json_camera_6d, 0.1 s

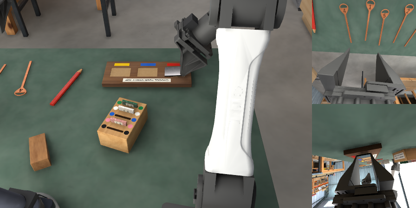R 73 -91 783, -67 50 55, -4 71 -70, 35. L -413 -188 754, 3 70 72, -98 -11 14, 75. Camera 521, -3 -70 -71
{"right": {"position": [0.073, -0.091, 0.783], "rotation": [0.739, 0.497, 0.454, -0.044, 0.708, -0.705], "gripper": 0.035}, "left": {"position": [-0.413, -0.188, 0.754], "rotation": [-0.177, 0.709, -0.683, -0.984, -0.109, 0.141], "gripper": 0.075}}

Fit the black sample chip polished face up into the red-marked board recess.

{"right": {"position": [0.070, -0.092, 0.784], "rotation": [0.740, 0.498, 0.453, -0.045, 0.708, -0.705], "gripper": 0.034}, "left": {"position": [-0.413, -0.188, 0.754], "rotation": [-0.177, 0.709, -0.683, -0.984, -0.110, 0.141], "gripper": 0.075}}
